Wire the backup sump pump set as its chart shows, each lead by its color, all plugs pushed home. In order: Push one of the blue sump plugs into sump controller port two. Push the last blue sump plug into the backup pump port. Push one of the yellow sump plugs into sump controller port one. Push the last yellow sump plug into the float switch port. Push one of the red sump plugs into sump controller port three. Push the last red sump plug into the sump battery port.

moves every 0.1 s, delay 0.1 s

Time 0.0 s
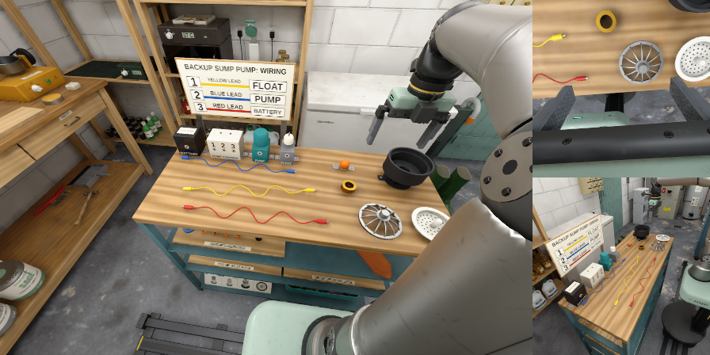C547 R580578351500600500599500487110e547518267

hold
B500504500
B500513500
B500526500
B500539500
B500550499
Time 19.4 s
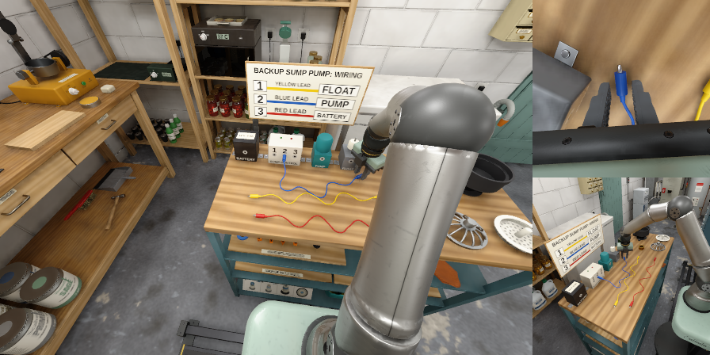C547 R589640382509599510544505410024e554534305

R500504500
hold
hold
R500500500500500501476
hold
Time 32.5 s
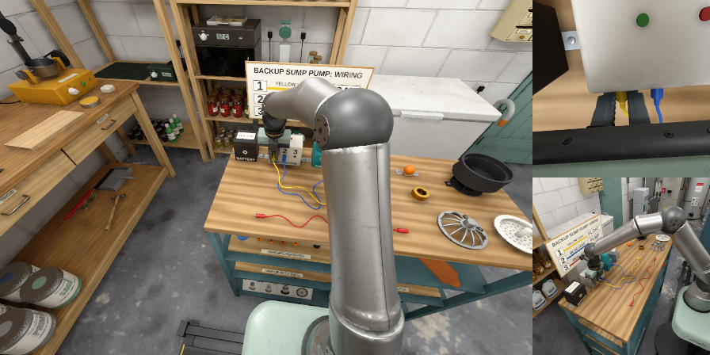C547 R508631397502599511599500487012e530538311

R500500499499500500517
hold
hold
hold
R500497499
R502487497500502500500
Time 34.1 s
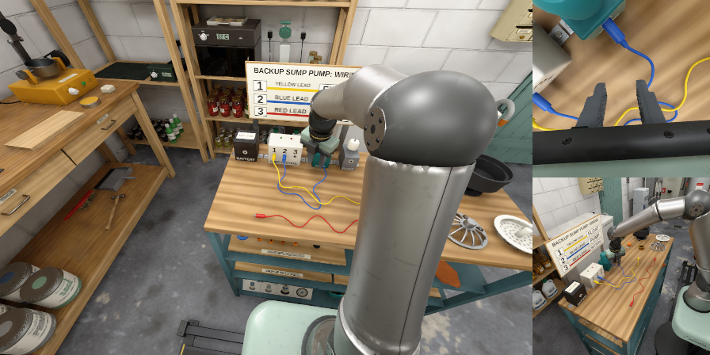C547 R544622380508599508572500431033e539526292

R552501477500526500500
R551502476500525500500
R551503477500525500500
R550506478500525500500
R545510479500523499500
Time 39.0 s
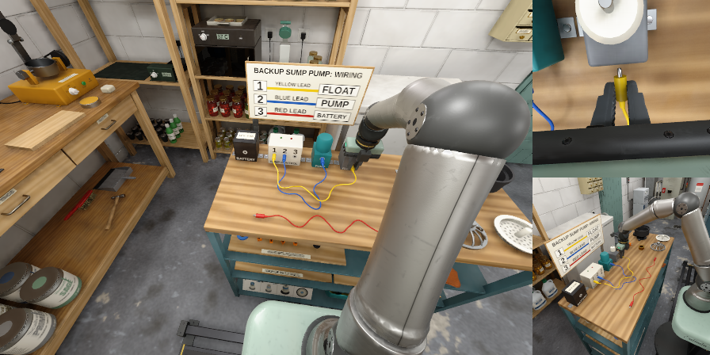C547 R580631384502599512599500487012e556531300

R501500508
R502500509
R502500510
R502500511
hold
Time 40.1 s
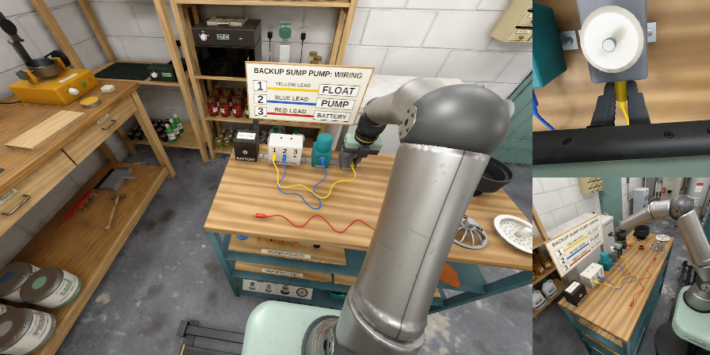C547 R581631388501599510599500487012e557534304

hold
R500500500500500500517
hold
hold
hold
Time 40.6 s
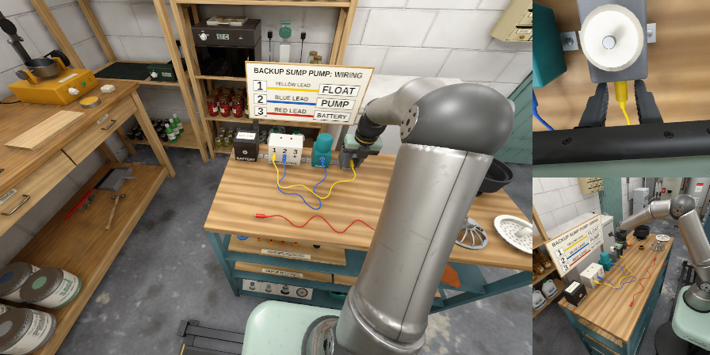C547 R580631388502599511599500487029e556533303

R500498499
R501487495500502500500
R503476489500506500500
R508477477500516500500
R513485466500526500500
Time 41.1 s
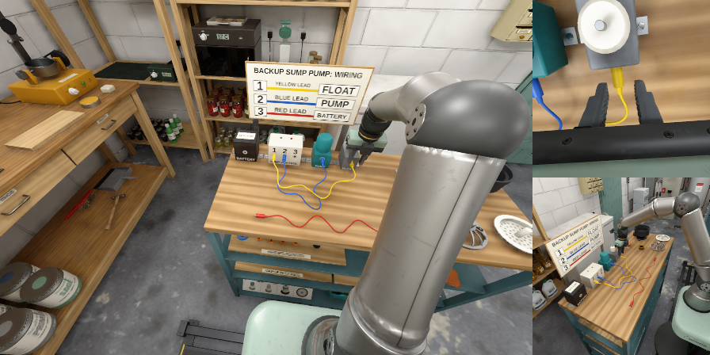C547 R581624384503599511598500479029e555531300

R516493460500530500500
R517499458500530500504
R517502458500530500500
R516501458500530500500
R516501458500530500500
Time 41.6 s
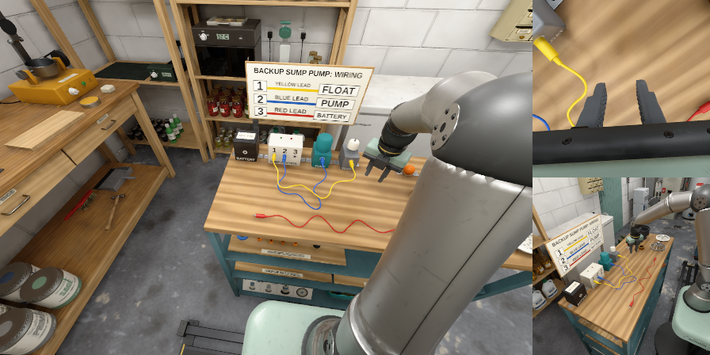C547 R589622364508599509575500434033e551523285

R517501458499530500500
R517502458499530500500
R516503458500530500500
R516505458500530499500
R516509460499529499500
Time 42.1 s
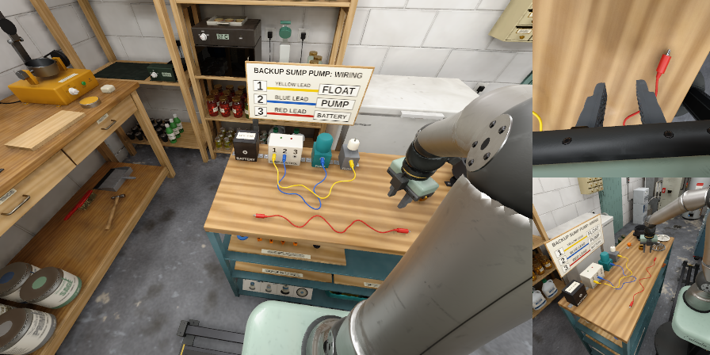C547 R599623339512599503521500402033e549520273

R513511468499523500500
R509511477500516500500
R504507488500509500500
R501502496
hold
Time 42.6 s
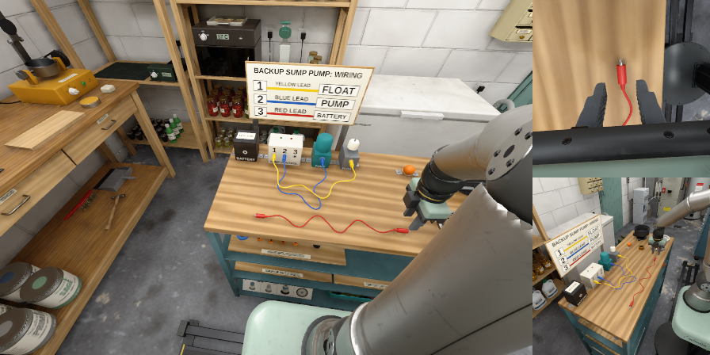C547 R604628326512599499489500401033e549519269

hold
R501510500
R501520500
R500525500
R500524500
R500520500
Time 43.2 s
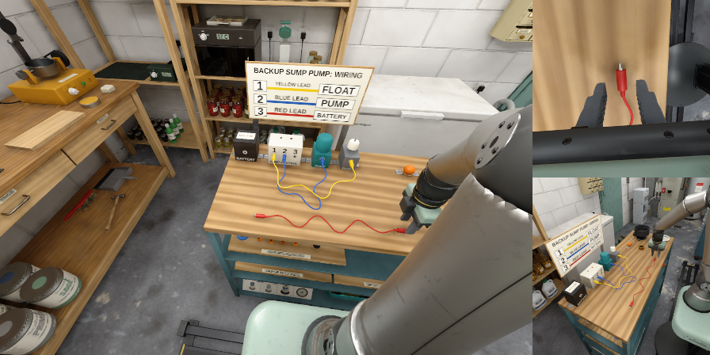C547 R605635326512599498489500401033e551520274

R500514500
R500508500
R500504500
hold
hold
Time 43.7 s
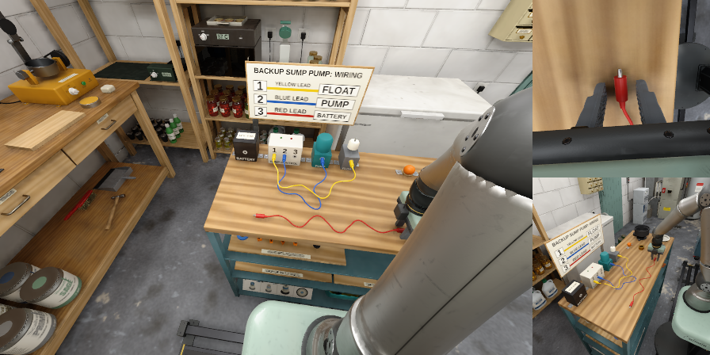C547 R605642326512599498489500401033e553521278

R500500500500501500466
hold
hold
hold
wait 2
R500485500500496500500
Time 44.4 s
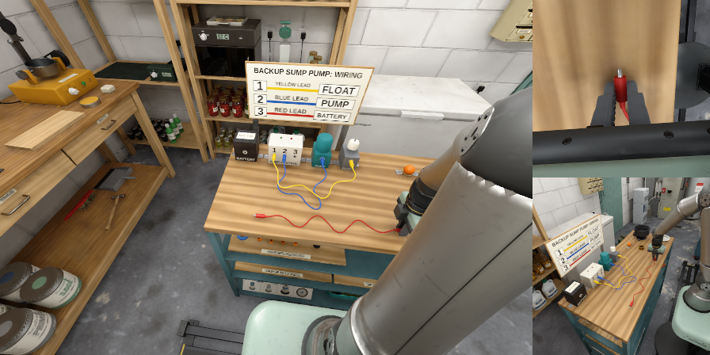C547 R605642326512599498488500401012e553521279

R498469502500491500500
R489460508500485501500
R479460517500479501500
R466474526500477500500
R457491532500477500500
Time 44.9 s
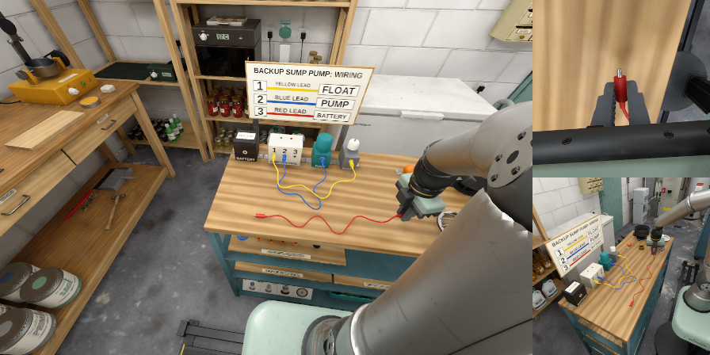C547 R600626329512599501510500401012e548518267

R452499536500476500500
R451500536500476500500
R452501536500476500500
R452502537500476501500
R451501536500476501500
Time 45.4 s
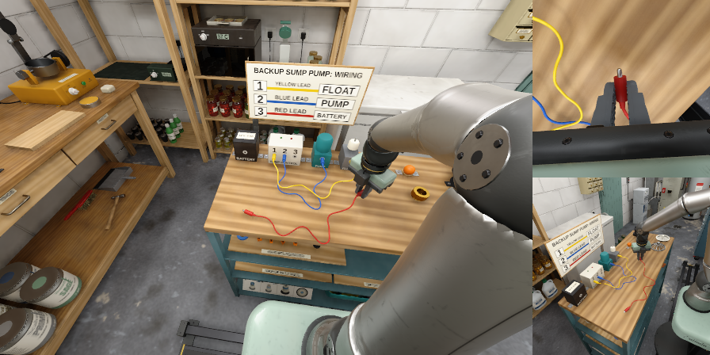C547 R572624350511599506557499418012e545519271

R451501536500476501500
R452501536501476500500
R453500535501476500500
R452500535500476500500
R452502536500477501500
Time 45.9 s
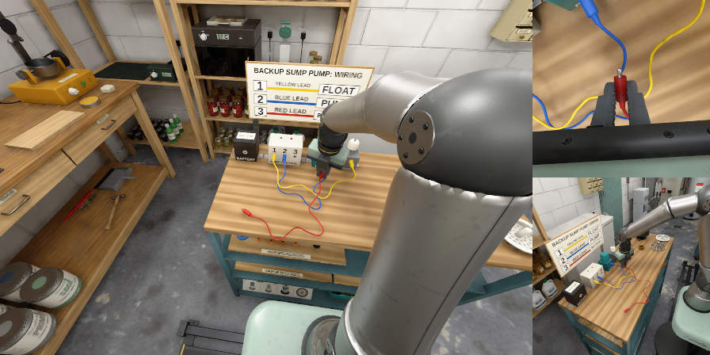C547 R545624370506599510588499452012e541522283

R457506537501477501500
R464511537501479500500
R479515531500485500500
R492516522500492500500
R500509511501497501500
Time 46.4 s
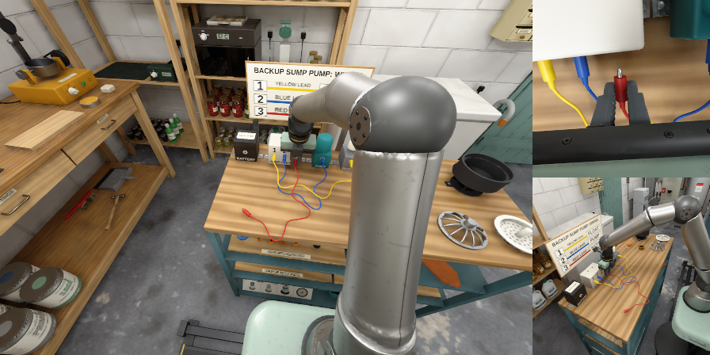C547 R527630388502599511599499486012e538530300

hold
hold
hold
R501500502499501499500
R501501503
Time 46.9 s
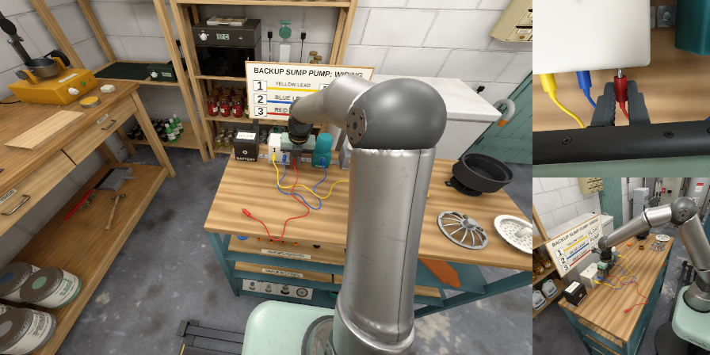C547 R527631390501599512599500488012e538532303

R501501506499500500500
R502500507
R502500508
R502500509
R502500510
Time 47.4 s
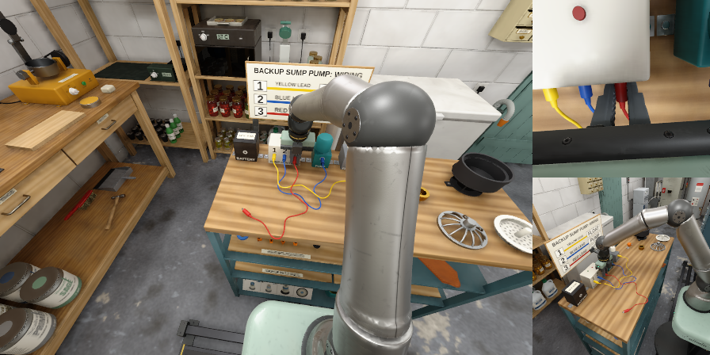C547 R528631393502599510599500487012e538534306

R502501511
hold
hold
R501500503
R500500500
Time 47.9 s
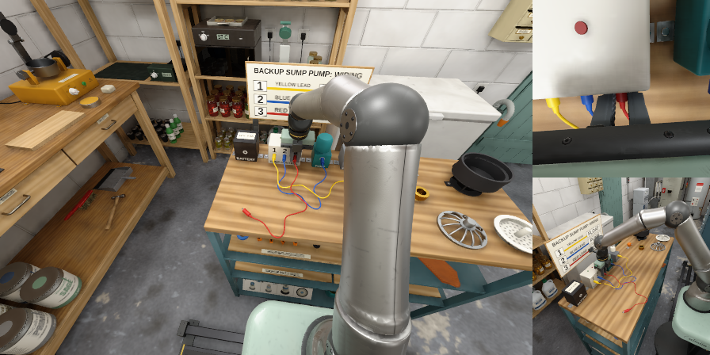C547 R528631395502600509599500487012e538535309

R500500499
hold
hold
R500500499500501500518
hold
hold
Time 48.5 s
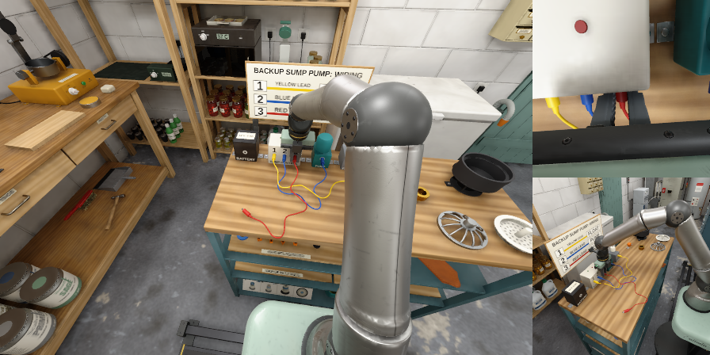C547 R528631395502599511599500487014e538534307

hold
R499493498499499500500
R497480494500498500500
R489475484500493500500
R477480470500485500500
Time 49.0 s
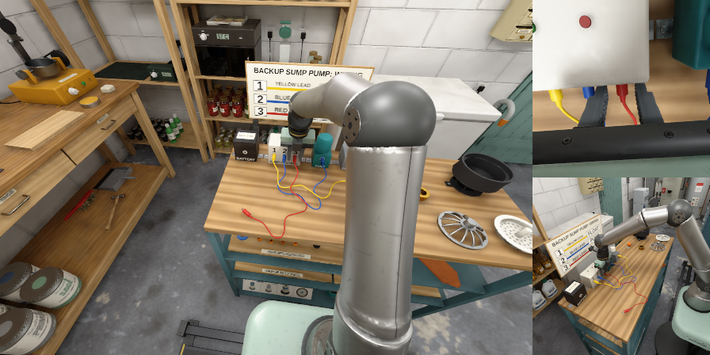C547 R527629394502599510599500487030e538533305

R468490461500480500500
R464497457500478500500
R463501455500477500503
R463502455500478500500
R463501455500478500500
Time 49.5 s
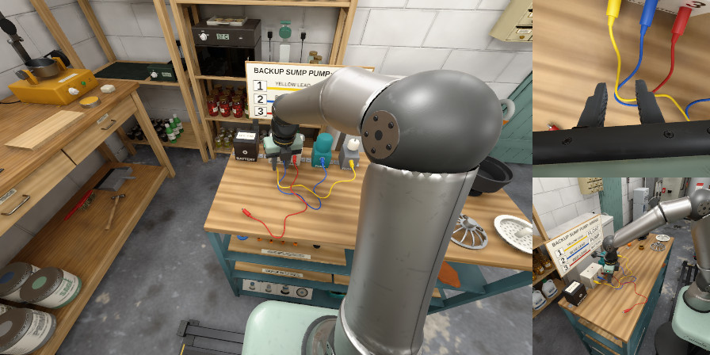C547 R511622373498599511597499524033e536524289

R463502456500478501500
R465504456500479501500
R466508458499479500500
R471511465499482500500
R480512475500488500500
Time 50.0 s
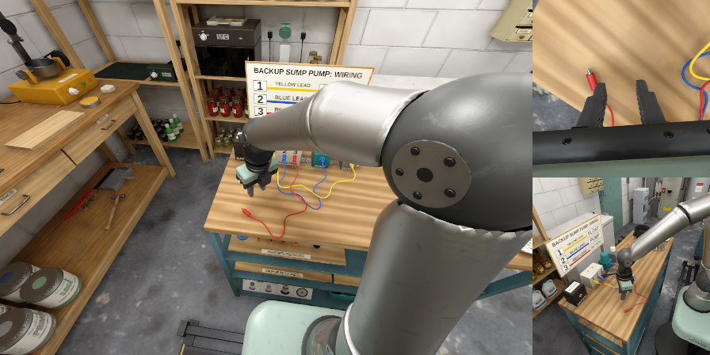C547 R491625349493599510579500561033e534520276

R489509486500493500500
R495504494
hold
hold
hold
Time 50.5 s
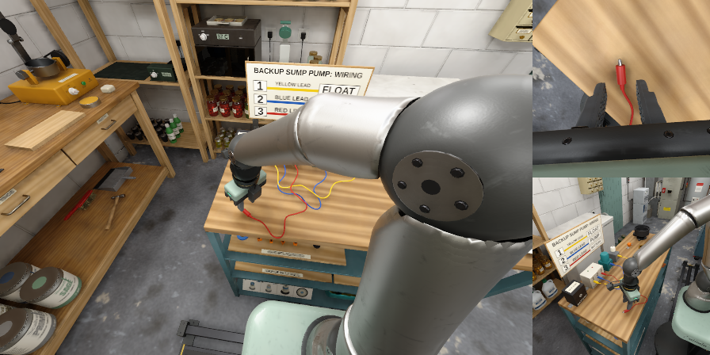C547 R485628341492599509571500571033e533520275

hold
R500509500
R499519500500500501500
R499525501
R500525500
R500520500
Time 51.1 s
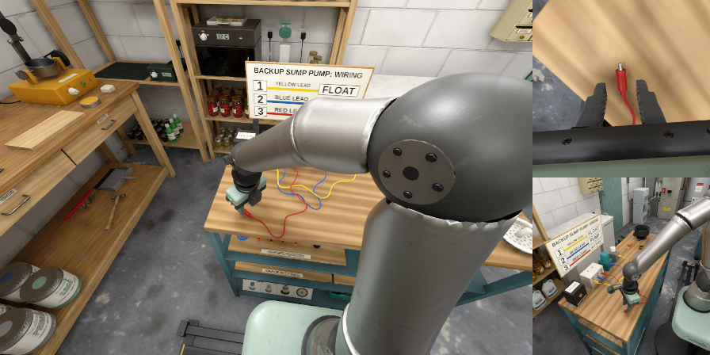C547 R484635341491599508571500570033e532521279

R500513500
R500508500
hold
R500501500
R500500500500500500466
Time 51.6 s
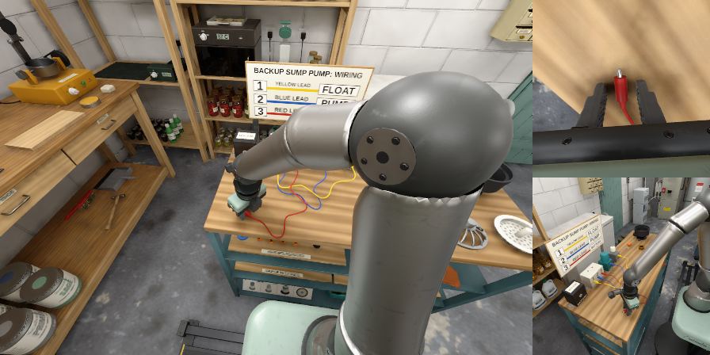C547 R485642341491599508571500570033e531523284

hold
hold
hold
hold
hold
R501487500500503500500
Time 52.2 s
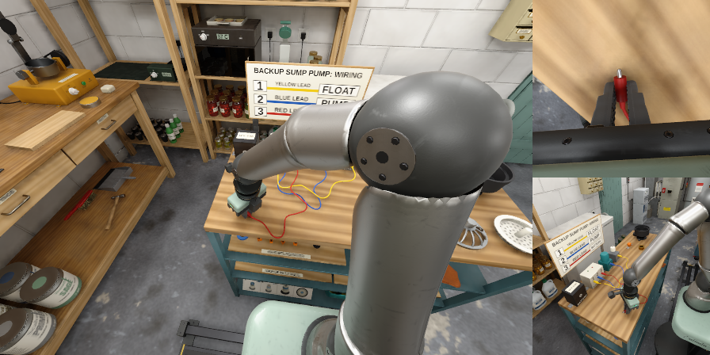C547 R484642341491599508571500570012e531523284

R500473502500507500500
R499462509500514500500
R497460521500519500500
R495472536500521500500
R493488549500522500500
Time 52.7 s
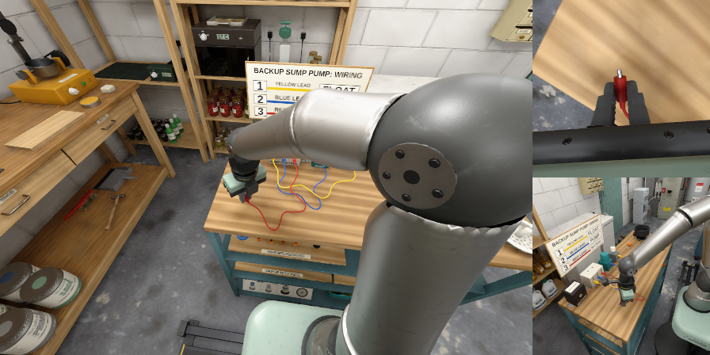C547 R484625348493599511585500552012e532521277

R492499555500522500500
R492501555500522500500
R492502555500522500500
R492504555501522500500
R494508552501521500500e486528538
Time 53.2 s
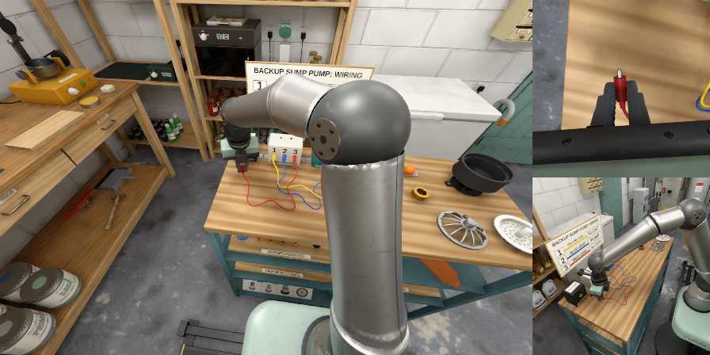C547 R480624375498599511599500516012e525530297

R496512547501519500500
R499515535501513500500
R500514521501506500500
R501509510
R500503503500501500500
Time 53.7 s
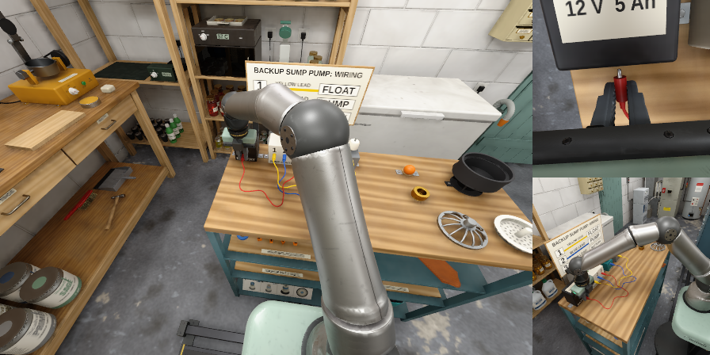C547 R478631397502599512599500487012e518543314

hold
R500500500
hold
hold
R500500500500499501500
R500500502
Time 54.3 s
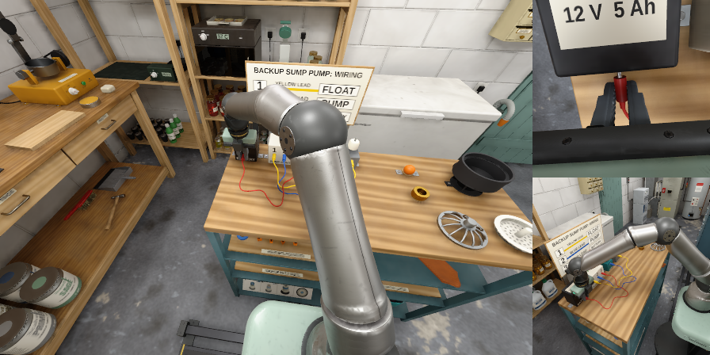C547 R478631397502599512599500487012e518544314

R501500505
R501500507
R501500508
R501500508
R501500510500500500500
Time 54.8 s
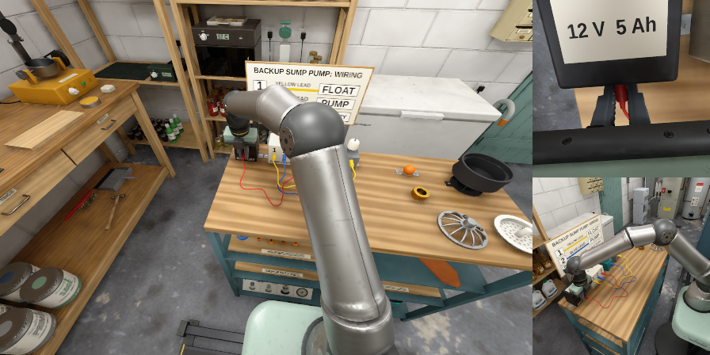C547 R479631400501599511599500487012e518545317

R501500511
hold
R501500506
hold
hold
R500500502
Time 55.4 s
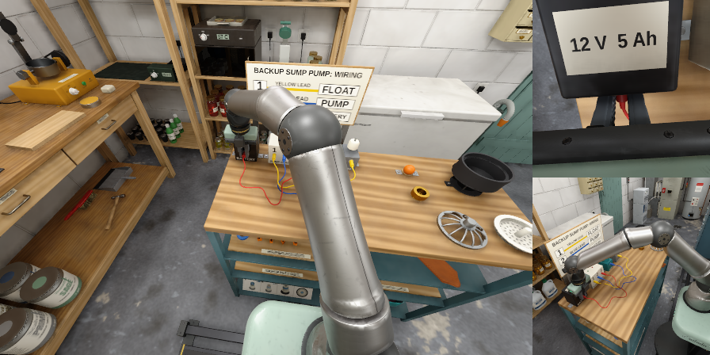C547 R479631402501599510599500487012e518548319

R500500500
R500500499
hold
hold
R500500499500500500517
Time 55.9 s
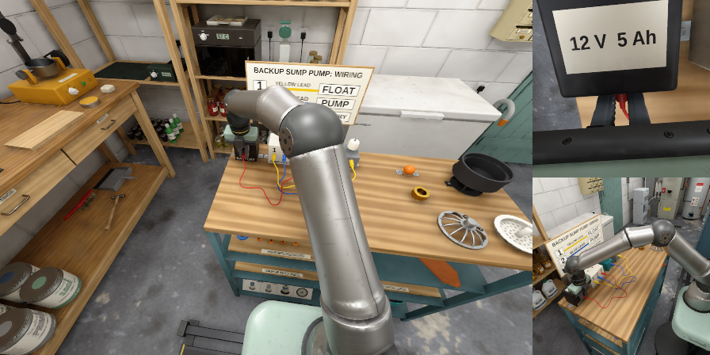C547 R479631401501599512599501488012e518546317

hold
hold
hold
R500493499
R500480498
R499466492
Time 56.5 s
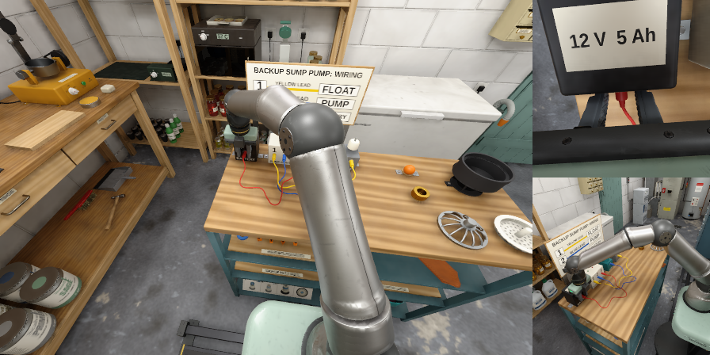C547 R479630401501599512599501488029e518546317

R498456484
R497453476500500500525
R497458469
R497467469499500499536
R497477476
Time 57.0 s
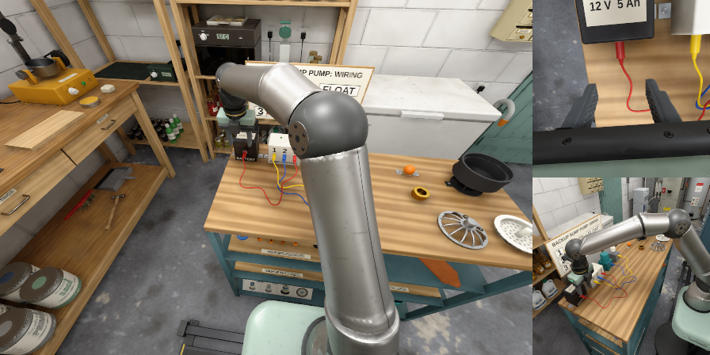C547 R478608391501599512599501488054e521536305

R498487486
R499494494
hold
hold
hold
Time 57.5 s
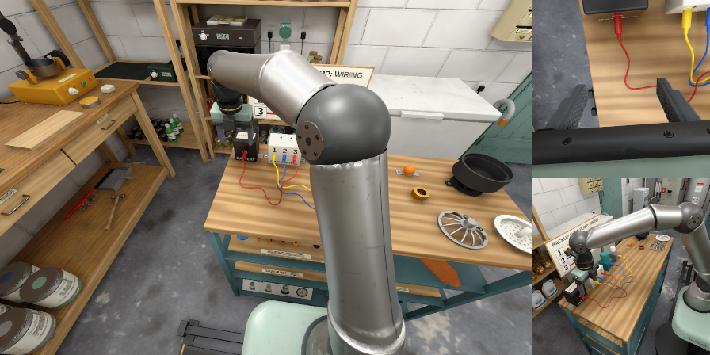C547 R477601383501599511599500488080e522532299

hold
hold
hold
hold
hold
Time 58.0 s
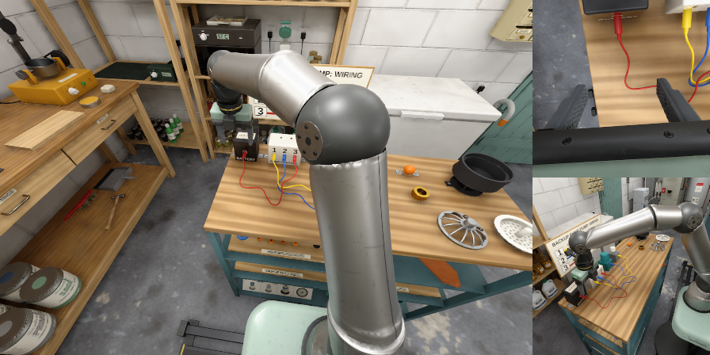C547 R477601384501599511599500488080e522532300

hold
hold
hold
hold
hold
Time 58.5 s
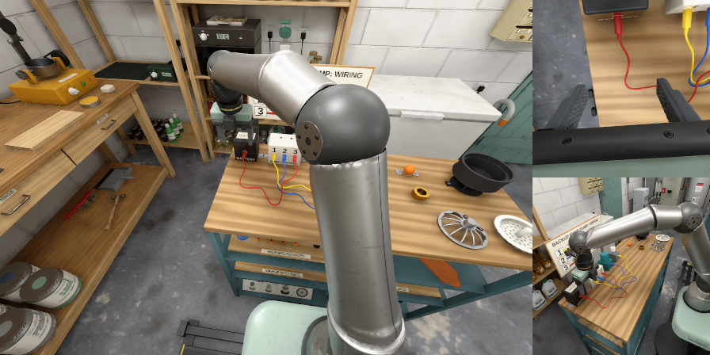C547 R477601384501599511599500488080e522532300

done
